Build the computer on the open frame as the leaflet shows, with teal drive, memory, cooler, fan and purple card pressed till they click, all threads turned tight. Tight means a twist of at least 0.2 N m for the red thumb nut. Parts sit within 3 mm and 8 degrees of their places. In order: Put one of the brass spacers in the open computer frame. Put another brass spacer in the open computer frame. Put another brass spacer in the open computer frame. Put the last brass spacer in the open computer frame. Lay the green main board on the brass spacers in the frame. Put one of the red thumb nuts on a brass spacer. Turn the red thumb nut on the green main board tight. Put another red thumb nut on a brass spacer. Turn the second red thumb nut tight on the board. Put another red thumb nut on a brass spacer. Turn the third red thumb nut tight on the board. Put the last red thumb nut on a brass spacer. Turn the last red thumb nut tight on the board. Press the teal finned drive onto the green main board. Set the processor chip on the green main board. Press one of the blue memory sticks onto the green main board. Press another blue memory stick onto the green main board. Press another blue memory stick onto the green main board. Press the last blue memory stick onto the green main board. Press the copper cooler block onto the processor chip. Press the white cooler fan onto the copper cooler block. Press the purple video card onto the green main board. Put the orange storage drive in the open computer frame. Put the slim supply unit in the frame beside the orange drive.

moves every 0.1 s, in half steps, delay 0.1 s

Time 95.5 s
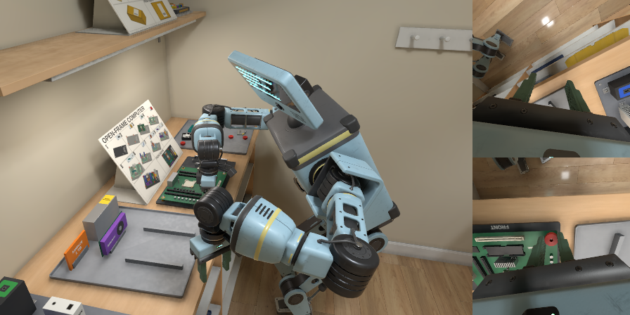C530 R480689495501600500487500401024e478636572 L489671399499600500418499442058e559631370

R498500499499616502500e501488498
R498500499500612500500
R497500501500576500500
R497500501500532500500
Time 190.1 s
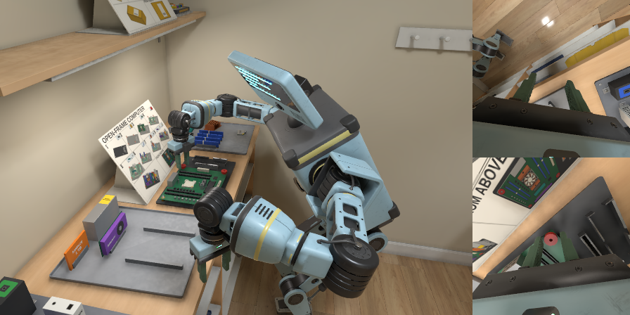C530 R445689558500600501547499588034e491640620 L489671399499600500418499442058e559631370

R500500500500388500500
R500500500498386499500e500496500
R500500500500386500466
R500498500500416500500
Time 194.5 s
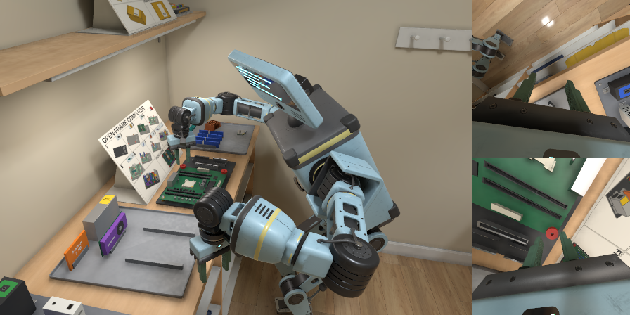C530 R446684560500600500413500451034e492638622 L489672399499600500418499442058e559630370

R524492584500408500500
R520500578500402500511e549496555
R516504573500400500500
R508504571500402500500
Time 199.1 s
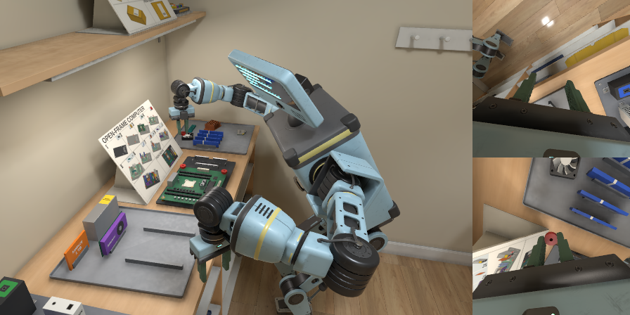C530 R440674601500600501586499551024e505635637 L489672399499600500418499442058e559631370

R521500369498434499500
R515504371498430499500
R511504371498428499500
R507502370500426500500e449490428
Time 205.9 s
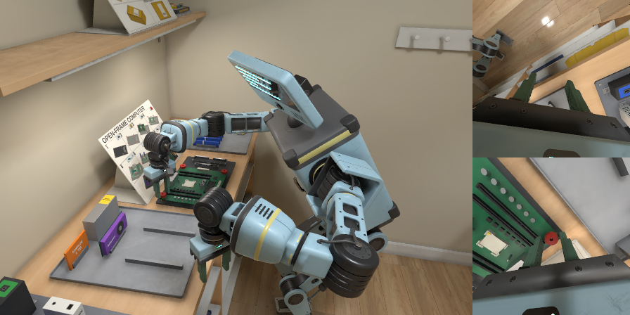C530 R434689504500600500444500417034e478642568 L489672399499600500418499442058e559631370

R500500500502384501500
R500500500502384501500
R500500500500386500500
R500500500500384500500
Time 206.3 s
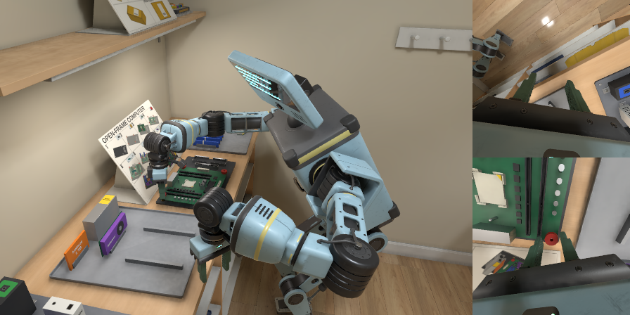C530 R434689504500600500536500407034e478641568 L489672399499600500418499442058e559631370

R500500500500384500500
R500500500500384500500
R500500500500384500500
R500500500500384500500
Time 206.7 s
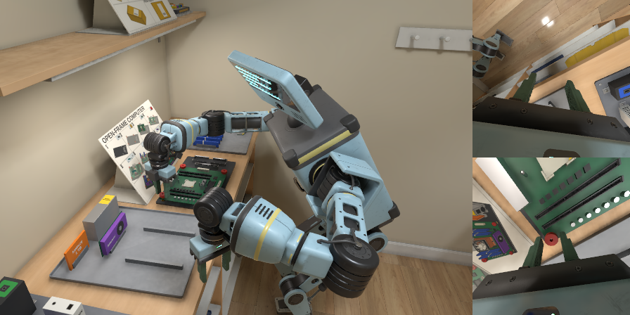C530 R434689504500600500590500456034e478640568 L489672399499600500418499442058e559631370

R500500500500386500500
R500500500500386500500
R500500500500384500500
R500500500500384500500
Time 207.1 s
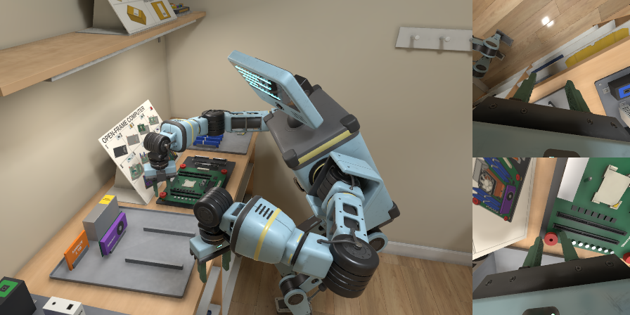C530 R434689504500600500592500539034e478640568 L489672399499600500418499442058e559631370

R500500500502384501500
R500500500502384501500
R500500500500384500500
R500500500501386498500
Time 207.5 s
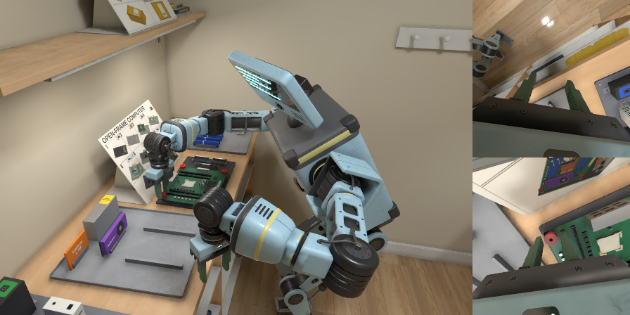C530 R434689504500600500531500595034e478639568 L489672399499600500418499442058e559631370

R500500500500386500500
R500500500500384500466
R499500502500414500500
R500500500500460500500
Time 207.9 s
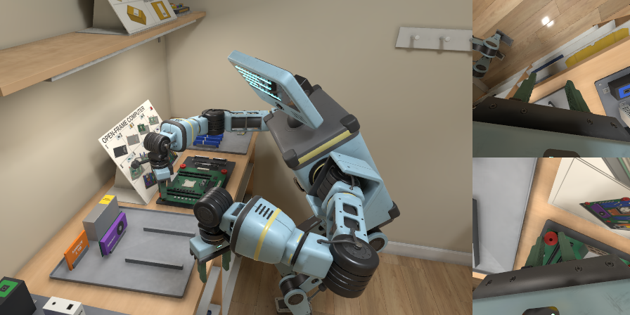C530 R434689504500600500450500587025e478639568 L489672399499600500418499442058e559631370

hold
hold
R500500500500530500500
R500500500500576500500
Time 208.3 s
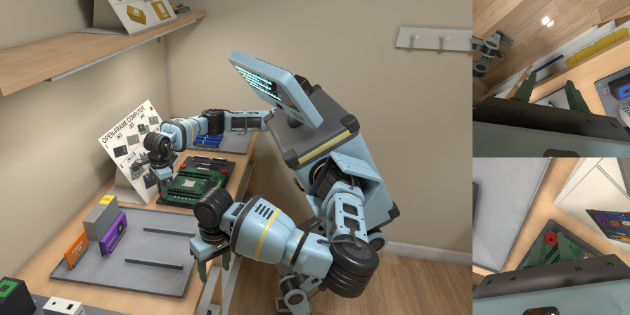C530 R434689504500600500445500583024e478639568 L489672399499600500418499442058e559631370

R499500502500606500500
R499500502500614500500
R499500502500614500500
R499500502500616500500
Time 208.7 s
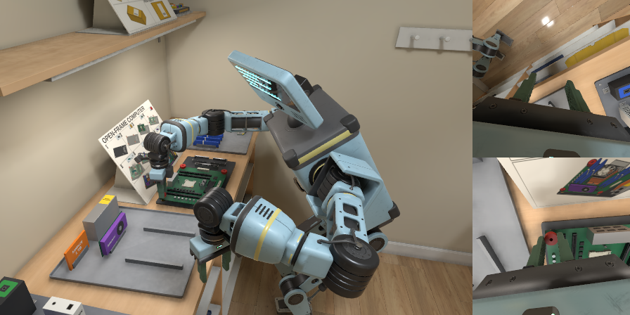C530 R434689504500600500527500596024e478639568 L489672399499600500418499442058e559631370

R499500502500616500500
R499500502500616500500
R499500502500616500500
R499500502500616500500
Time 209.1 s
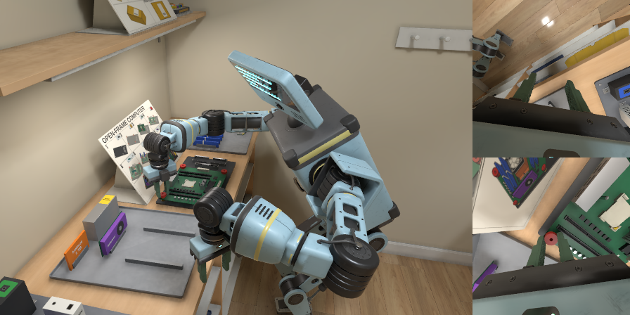C530 R434689504500600500586500552024e478640568 L489672399499600500418499442058e559631370

R499500502500616500500
R501500503500616500500
R501500503500616500500
R501500503500616500500
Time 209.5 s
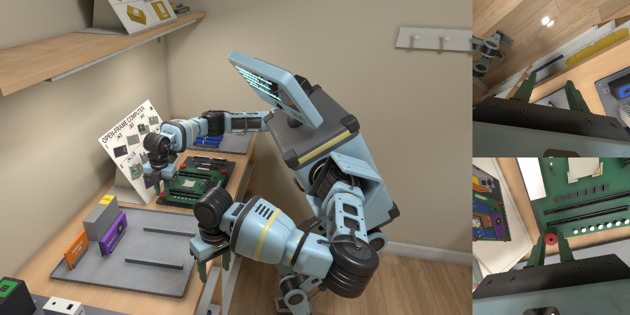C530 R434689504500600500595500469024e478640567 L489672399499600500418499442058e559631370

R502500501500616500500
R502500501500616500500
R502500501500614500500
R502500501500614500500
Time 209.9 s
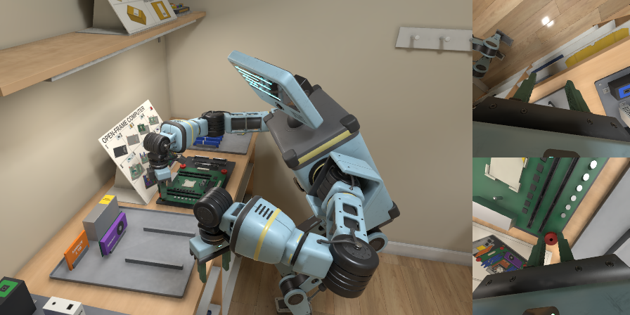C530 R434689504500600500538500408024e478641567 L488672399499600500418499442058e559631370

R502500501500616500500
R502500501500616500500
R500500500500614500500
R500500500500616500500
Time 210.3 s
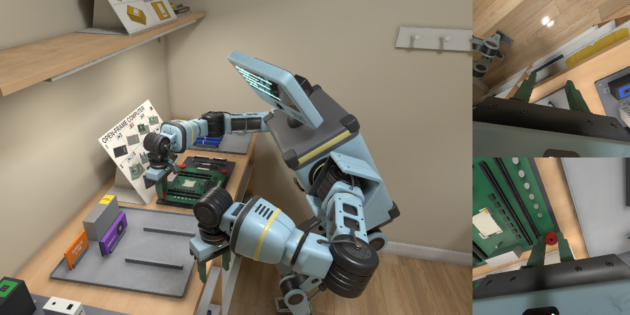C530 R434689504500600500456500410024e478642567 L489672399499600500418499442058e559631370

R500500500500616500500
R500500500500616500500
R500500500499614502500
R500500500499594502500
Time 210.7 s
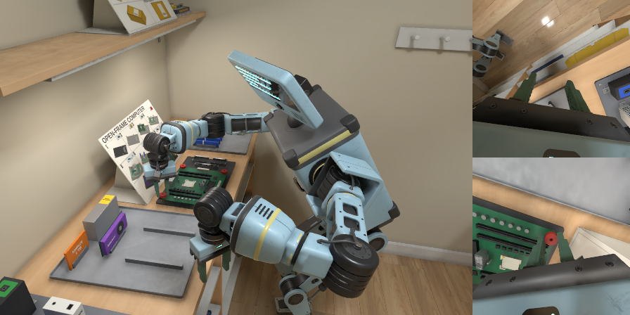C530 R434689504500600501403500475024e479643567 L489672399499600500418499442058e559631370

R500500500500550500500
hold
hold
R500500500500498500510
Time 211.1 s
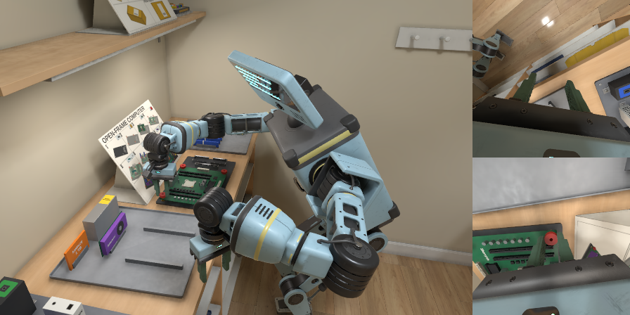C530 R434689504500600500400500507024e479643567 L489672399499600500418499442058e559631370

hold
hold
hold
R500500500500496500500
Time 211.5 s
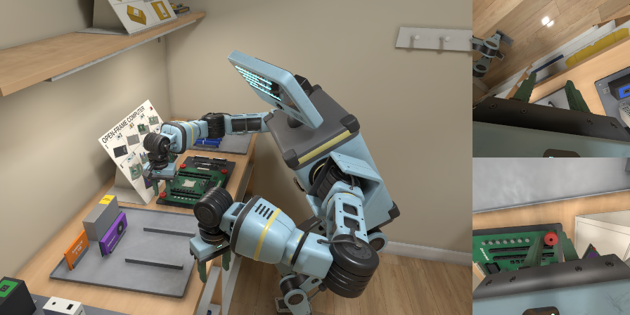C530 R434689504500600500400500507034e479643567 L489672399499600500418499442058e559631370

R500500500500458500500
R500500500500414500500
R500500500500390500500
R500500500500386500500
